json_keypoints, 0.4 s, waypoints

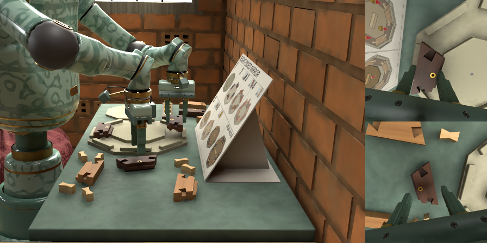R 387 -188 884, 0 0 -100, -42 91 0, 60. L 457 64 888, -1 0 -100, -99 -13 1, 42. Base. Camera 611 -1245 1284, -10 95 -29, 99 11 2
{"right": {"points": [386.9, -188.2, 1004.2, 403.5, -224.6, 884.3, 370.4, -152.2, 884.2]}, "left": {"points": [457.3, 63.7, 1007.6, 426.1, 59.8, 887.8, 487.2, 67.9, 887.5]}, "base": [0.0, 0.0, 0.000]}

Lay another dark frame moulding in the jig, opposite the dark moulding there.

{"right": {"points": [386.7, -189.2, 1000.2, 403.6, -224.5, 880.0, 370.2, -152.2, 880.5]}, "left": {"points": [456.9, 63.6, 1005.6, 446.2, 62.3, 885.6, 467.1, 65.4, 885.6]}, "base": [0.1, 0.0, 0.000]}
